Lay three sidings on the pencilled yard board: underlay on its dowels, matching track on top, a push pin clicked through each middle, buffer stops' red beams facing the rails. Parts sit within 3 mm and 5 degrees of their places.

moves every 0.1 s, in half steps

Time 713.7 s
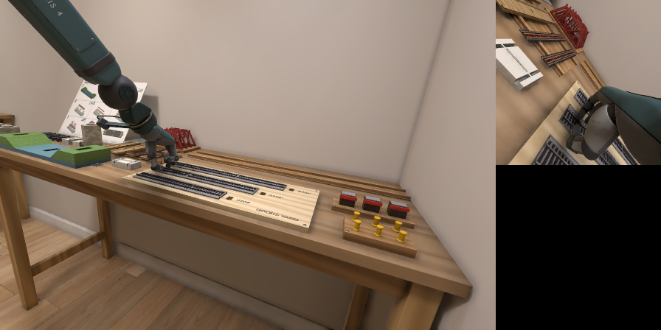C516 R445554405517598494538499592006t517532606i518561608m506543574e391441329

Rm500500497
R500502500i501496498m500500497
Rm500500497
Rm500500497
Rm500500497
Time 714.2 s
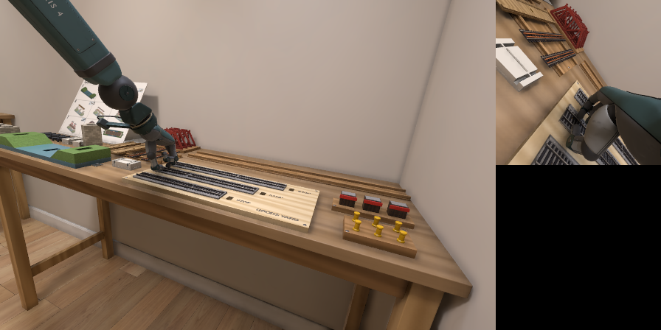C516 R445554405517598494538499592005t517532606i518561608m506543570e391441329

hold
Rm500500497
R500502502
R501502504
R503502505
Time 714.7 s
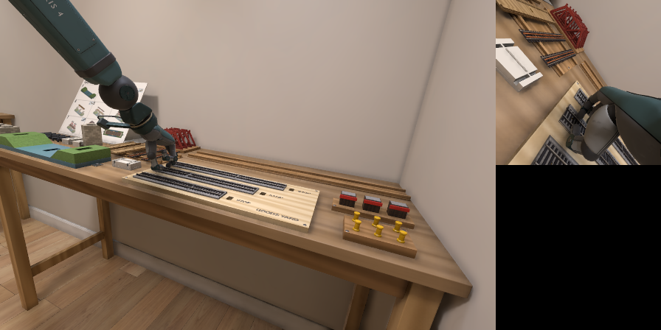C516 R445554405517598494538499592005t518532606i518561608m507543566e391441329

hold
R502502501
R502502501
hold
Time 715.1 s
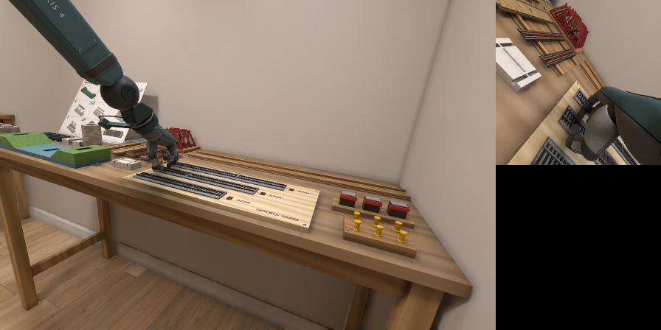C516 R446554406517598494538499592005t518532606i518561608m507543566e391442329

R502502500
hold
Ri500497499m500501500
Rt500501500i500499500m500501500
Rt500499500i500501500m500499500
Rt500497500i500502500m500499500
hold
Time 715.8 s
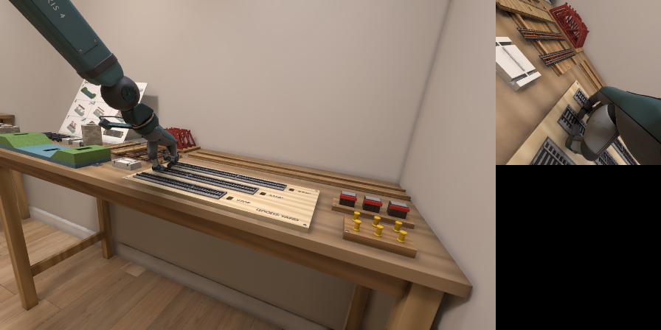C516 R446554406517598494538499592007t518531607i518561608m507543566e391442329

Rt500499500i500502500
Rt499495500i499507500m500500501
R500496500t499491501i499513500m500500504
R500494500i498513499m500500506
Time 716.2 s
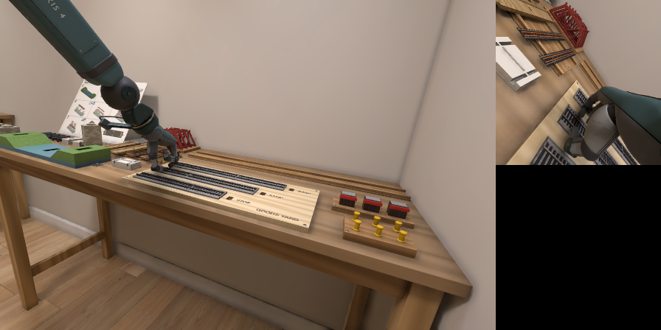C516 R446554406517598494538499592015t517525607i517568608m507543567e391442329

R500494500t499496500i499507500m500500506
Ri499500500m500501505
hold
Ri500498500
